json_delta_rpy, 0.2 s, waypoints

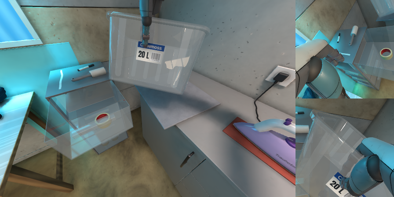R 658 113 336, -19 11 -97, 96 24 -16, 0, tips 20 49 151, 29 70 153, 3 64 152. L 289 630 362, -1 1 -100, -100 -1 1, 119, tips 22 14 152, 30 -130 154, 6 -130 154. Camera 259 18 421, 73 15 -66, 21 -98 0

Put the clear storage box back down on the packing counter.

{"right": {"position": {"x": 36.7, "y": -124.8, "z": -70.0}, "rotation": {"roll": -2.5, "pitch": -21.3, "yaw": 17.7}, "thumb": {"thumb_x": 2.5, "thumb_y": 19.3, "thumb_z": -7.5}, "index": {"index_x": 0.0, "index_y": -7.9, "index_z": -2.9}, "middle": {"middle_x": 4.1, "middle_y": -13.1, "middle_z": -8.3}}, "left": {"position": {"x": 0.4, "y": -0.5, "z": 0.3}, "rotation": {"roll": 0.1, "pitch": 0.0, "yaw": 0.0}}}
